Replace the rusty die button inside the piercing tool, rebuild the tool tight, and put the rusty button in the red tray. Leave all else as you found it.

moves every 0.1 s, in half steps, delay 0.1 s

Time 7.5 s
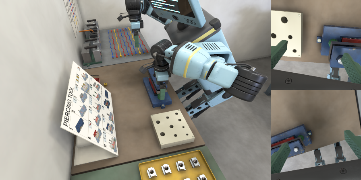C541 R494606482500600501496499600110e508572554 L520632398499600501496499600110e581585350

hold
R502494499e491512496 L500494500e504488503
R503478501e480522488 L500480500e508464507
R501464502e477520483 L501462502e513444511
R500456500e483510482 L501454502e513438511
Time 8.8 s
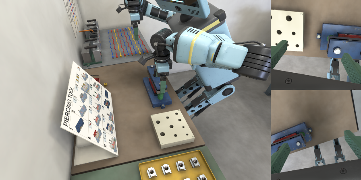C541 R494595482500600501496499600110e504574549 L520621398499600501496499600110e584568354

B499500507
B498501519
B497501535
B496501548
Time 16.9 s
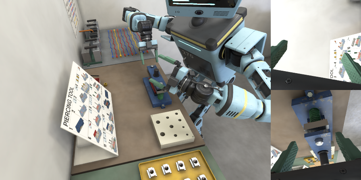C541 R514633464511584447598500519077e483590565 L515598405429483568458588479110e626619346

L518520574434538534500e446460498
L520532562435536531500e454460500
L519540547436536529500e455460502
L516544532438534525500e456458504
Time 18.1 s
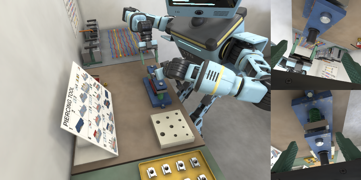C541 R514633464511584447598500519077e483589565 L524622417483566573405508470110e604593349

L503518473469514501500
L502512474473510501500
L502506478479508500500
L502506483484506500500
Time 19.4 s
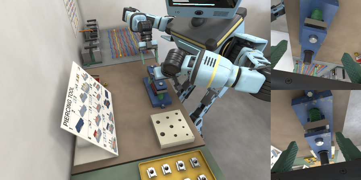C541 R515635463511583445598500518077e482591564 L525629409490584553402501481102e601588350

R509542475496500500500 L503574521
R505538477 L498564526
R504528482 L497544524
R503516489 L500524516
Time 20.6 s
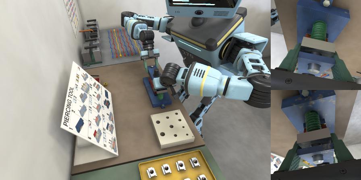C541 R517644457511582443598500518056e480595558 L525645415492584553402502482056e598594350

R500500500500500500490 L500500500500500500490
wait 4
R500490500 L500488500
R500478500 L500476500
R500456500 L500456500e500476504
R501438502 L501436502e503466505
R501428502 L501426502498500501500e499466507
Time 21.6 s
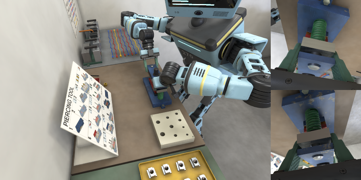C541 R516639457511582444598499518056e480592558 L525640415493584553402503482056e598590351

R501418502 L502418499e501470506
R501416497 L502416495e504466507
R504422491 L504422486e506470506
R507444471 L508442468e516480500
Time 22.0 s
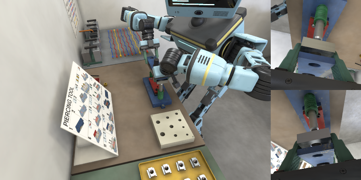C541 R516624456511582444598500518056e482584557 L525625414493585553402503482056e599584352

R510466449 L511466446e526496493
R513484424 L514484422e533504489
R514490410 L515490407e536510487
R517492406500500500500 L517492402e534512488
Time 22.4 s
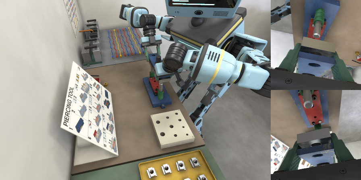C541 R519619440511582444598500518056e480579541 L528620399493585553402503482056e605585350

R518492408 L516492404e529510491
R518492408 L516492404e526510493
R515492407 L515492403498498501500e522508495
R515492407 L515490403e516508496
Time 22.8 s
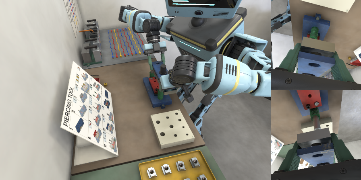C541 R521619422510582444598500518056e483577519 L530620381494584553402503483056e610588348

R516492409 L518492404e510506497
R516492409 L518492404e504498500
R516494409 L518494404498498501500
R516498413 L514498405
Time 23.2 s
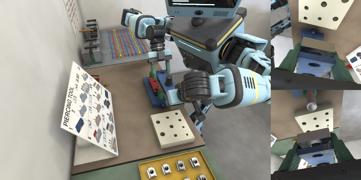C541 R525620401510582444598500518056e489578500 L534620360493584554402503483056e611589348

R515506419 L515508412
R511524430 L514526422496498502500
R510540444 L511542437
R507554467 L506554458
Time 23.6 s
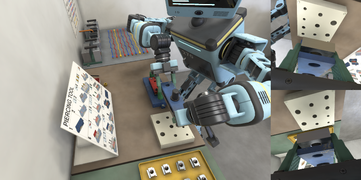C541 R527625383510582444598500518056e497583485 L537625342493584554402503483056e608592348

R504558482e506526483 L503560473
R503560496 L502562487
R502558504 L503560494e507522496
R502548508 L501550497e505518497
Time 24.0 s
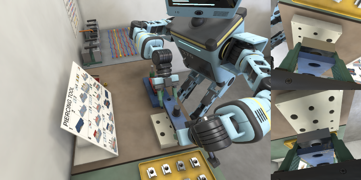C541 R528640378510582444598500518056e498590481 L537640337493584554401503483056e608598347

R500532509 L501536497
R500512509 L502514499
hold
hold
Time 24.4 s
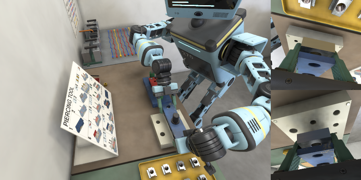C541 R528648378510582444598500518056e497594481 L537648337493584554401503483056e608601347

R500488509
L501490497
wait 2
R501494513 L502496504
R501502518 L502502508
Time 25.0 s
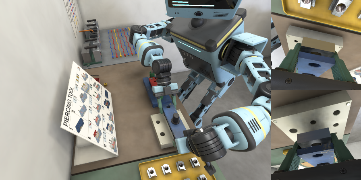C541 R528648378510582444598500518056e497594481 L537648337493584554401503483056e608601347

R500504516 L503506505
R501502511 L503506501
R500498509
L501494497
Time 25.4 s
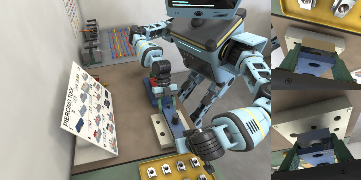C541 R528652379510582444598500518056e497595482 L538652338493584554402503483056e609603346

hold
hold
R502498508 L501500497496496500500
R502508508499498498500 L503510496
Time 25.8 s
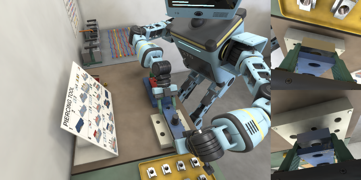C541 R528652379510582444598500518056e497596482 L538652338493584554401503483056e609603346

R502512508 L501514497
R499508507 L500510496
R502506508 L501508497
R502504508 L501508497e503496501
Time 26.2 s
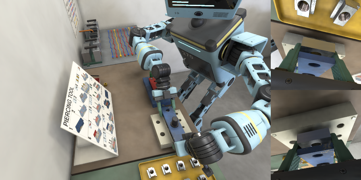C541 R528657379510582443598500518056e496598481 L538657338493584554402503483056e609605346

R502498508
L501496497
hold
hold
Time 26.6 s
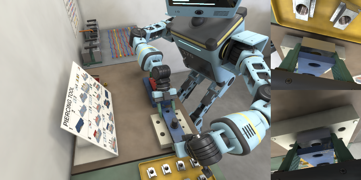C541 R528658379510582444598500518056e497598481 L538658338493584554402503483056e609604347

R502500508499500498521 L502502499496498500521
hold
hold
R499502503
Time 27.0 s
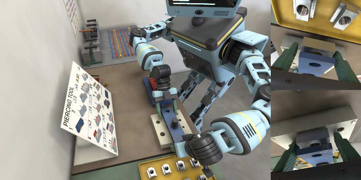C541 R528657380510582443598500518077e496598482 L538657338492585553402502482077e609604346

R500504500
hold
hold
hold
R500476500 L500478500
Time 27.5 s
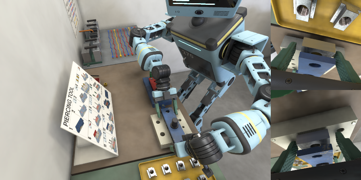C541 R528658380511582443598500518077e496598482 L538658338492585552402502482077e609604346

R498448501 L500452500
R497416504 L499422503
R493404508503496501463 L497406506502498499460
R475414525505490502500 L490406524500494496460
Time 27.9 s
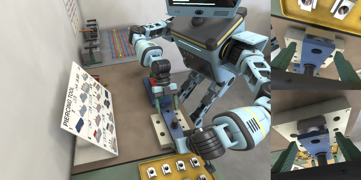C541 R528645380511582443598500519075e496591483 L538646338492585552402502481077e610599347

R454440546506486503500 L478420544497490490460e490456508
R435470565509480504500e463490557 L467440568496484484473
R425494576512476505500e460504561 L461458583494478481500
R422504577512474505500e461514562 L458466589493476479500
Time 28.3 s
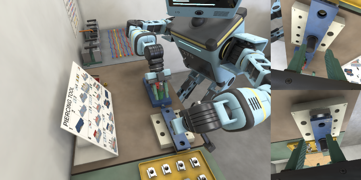C541 R517634391515585450595501531040e489588495 L532630349495587549405510472033e607590348

R421510580512474505500e466512562 L458470589495476478500
R421510580512474505500 L459472591496476477500
R419506581513474507500 L457466592497474479500
R421508580513474507500 L457468592499474478500
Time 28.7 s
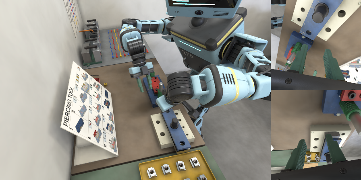C541 R498636411521590463586501551040e482591508 L522623371502590543416525452033e597584353

R419506581511474508500 L457468592501474477500
R419508581511474508500 L459468591503474476500
R418508579509474509500 L460468593504472477500e442468544
R418508579510474510500 L458468594504472477500
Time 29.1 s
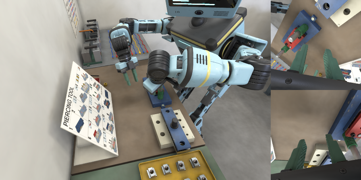C541 R483637426523594473576500565040e479593518 L514617388508590544430536438033e584578361

R418506579510474510500 L458468594505472477500
R418506579510474510500 L457466592508472477500
R418506579509474511500 L457466592509470479500
R418506579509474511500 L458466594511470478500
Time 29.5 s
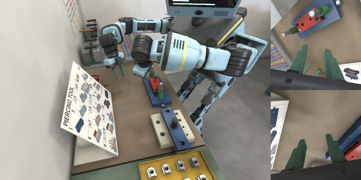C541 R465639444520597484562501579040e477594526 L505610408513586549452549427033e572574373

R416506580509474511500e499492528 L456466595512470480500e453486560
R418508579507474512500e499490528 L455468593512468480500
R416506580505474513500 L458468589512470480500
R415506579507474512500 L466474571510476485500
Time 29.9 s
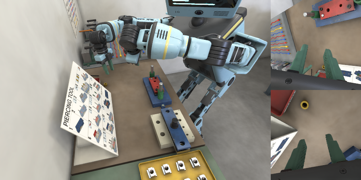C541 R447640461514599492545501589040e477593533 L495603429513580558479560423033e562572386

R414504577505474513500 L477482549508484489500
R417506578505474513500 L488490525504492495500
R419510577505474513500
R425522571505476513500
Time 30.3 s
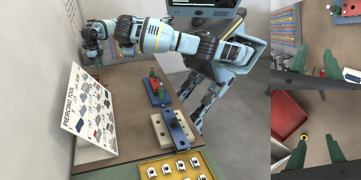C541 R429641478507600497527501596040e477594536 L491599438512577563490564424033e559572391

R432536563504478511500 L501500497500500500500
R456548540504486507500
R478548519502494504500
R493532504501498502500
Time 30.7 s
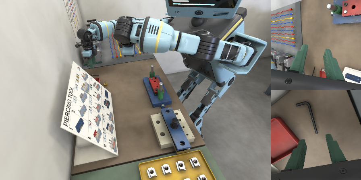C541 R417649489501600500514499599040e476599537 L491599438512577563491564423033e559572391

hold
hold
hold
R492520498500500500482
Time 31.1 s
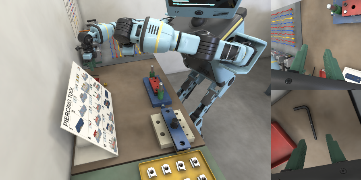C541 R416652489500600501514499599040e476599537 L491599438512577563490564423033e559572391

R483542498
R479562495498500501500
R479566495
R487554498
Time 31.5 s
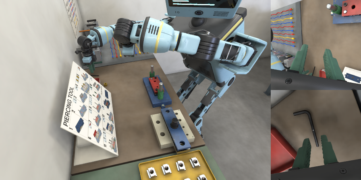C541 R413662489500600500513500599022e476605532 L491599438512577563490564423033e559572391

R495532498
R500514500
R500504500
hold
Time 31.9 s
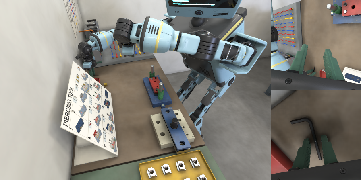C541 R412668489500600500513500599022e476607531 L491599438512577563490564423033e559572391

R500504500500500500478
hold
hold
hold
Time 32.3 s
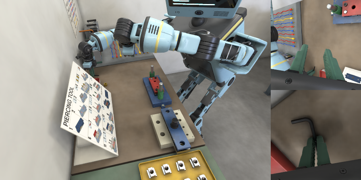C541 R412668489500600500513500599006e476607531 L491599438512577563490564423033e559572391

hold
hold
R500484500
R502464499500498500500
R509434495499494503500
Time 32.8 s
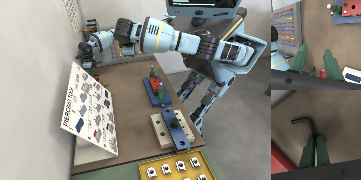C541 R412664489499600500513500599006e476606532 L491599438512577563490564424033e559572391

R520420491498488505500e499452530
R534428483500480512500
R550450479500472516500
R561460473497464520500
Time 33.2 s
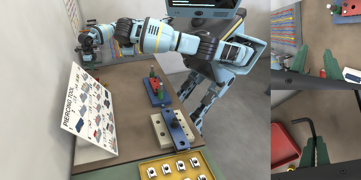C541 R419650485491600499498501600006e477597542 L491599438512577563490564424033e559572391

R572460465496458523500
R581460460496454525500
R584458458493452524500
R584458458490452524500
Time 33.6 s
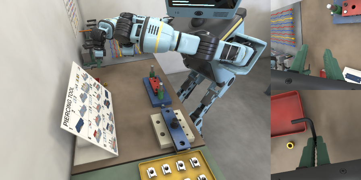C541 R433643479476597491470501595006e479593554 L491599438512577563490564424033e559572391

R586460457487452523500
R588458456485450522500
R588458456484452520500
R589458453481452520500e509492525
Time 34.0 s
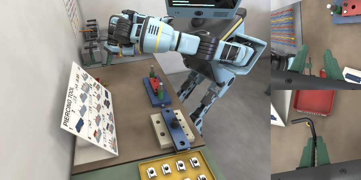C541 R452633469467590471437502578006e481592561 L491599438512577563490564424033e559572391

R589458453480452518500
R591458454479452516500
R592460456478452514500
R592458456475452512500
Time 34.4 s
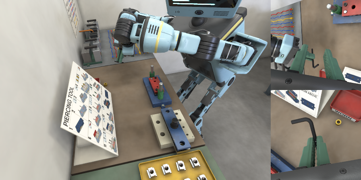C541 R472624459470579447414501550006e482591565 L491599438512577563490564424033e559572391

R590458457475452509500e502502508
R580464463479458507500e501498502
R561472473483470507500
R537482484489482504500
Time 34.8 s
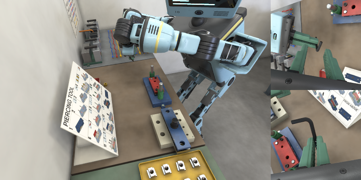C541 R490616451485567427402501520006e483592565 L491599438512577563490564424033e559572391

R517492493
R504498498500498500500
hold
hold
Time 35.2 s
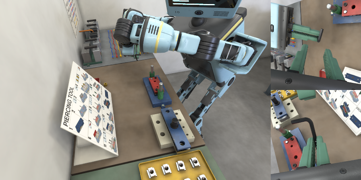C541 R493614449489564424401500514006e482592565 L491599438512577563490564424033e559572391

hold
L506512506
L510524510
L511532517
L508532523
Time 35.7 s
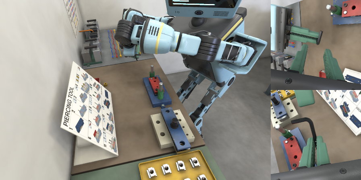C541 R493614449489564424401500514006e482592565 L492603440512577563490564423033e560573388

L505530522
L503522519
L501512511
hold
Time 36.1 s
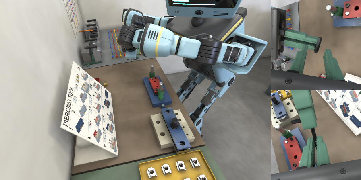C541 R493614449489564424401500515006e482592565 L493608443512577563490564423033e560574387

hold
L500500500500500500467
hold
hold
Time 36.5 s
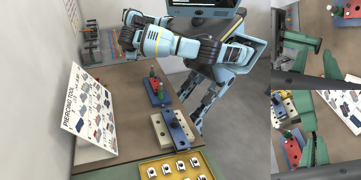C541 R493614449489564424401500515006e482592565 L493608444512577563490564423016e560574387

hold
hold
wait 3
R500502500500500500527
hold
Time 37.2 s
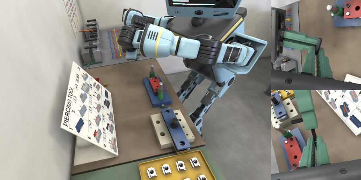C541 R493614449489564424401500515006e482592565 L493608444512577563490564423005e560574387

R500500500
hold
hold
hold
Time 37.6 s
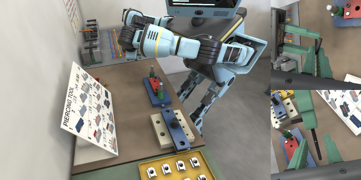C541 R493614449489564424401500515033e482592565 L493608444512577563490564423005e560574387

R500492509
R505478525
R506468545502504499517 L505502502496508502500
R509464561505514497500 L515504503493520504500
R506472565511530494500 L527508503488536507500
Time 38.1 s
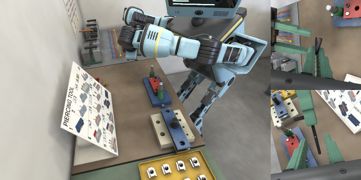C541 R494609456487565425401500517049e486590572 L494609444514578561486562423005e560574388

R506492556515546490500 L536510503482548510500e489486526
R504506548520556487500 L539512501481556511500e491482530
R503512546522560486500 L542514502481560511500
R505514547520562487500 L539514501482558512500
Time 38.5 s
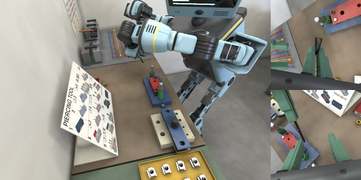C541 R495608468469575442414503550050e487583570 L502611444528586543455551427005e558571393

R508514548519562485500e491470459 L538512502484558516500
R511512549517560481500e494474464 L535510501485558518500
R510512547514560481500e498474471 L535512501487558518500
R510512547512560480500e502476478 L534510504491558521500
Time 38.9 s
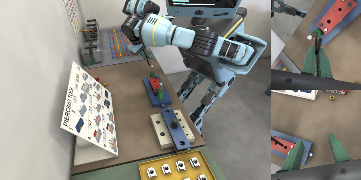C541 R496610479458585469445503584050e486576563 L510613444531593519422537450005e559568395

R512512546508560477500e503482489 L532510505492558523500
R514510547507562476500e503488496 L531508503495558523500
R516510546505560477500e503494505 L531508506498558522500
R515510544501560477500e506500515 L531510506499556523500
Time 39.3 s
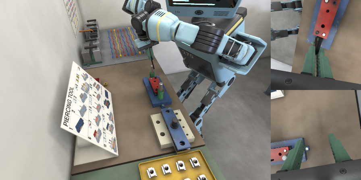C541 R500613491466594495494503600050e487574562 L517616445519598502402519494005e563565391

R514510542498560476500e506506524 L530510509501556522500
R516510541495560475500e509510534 L525520509502550520500
R516510541492560477500 L519538506502538515500
R517508539490560478500 L511550503502522508500
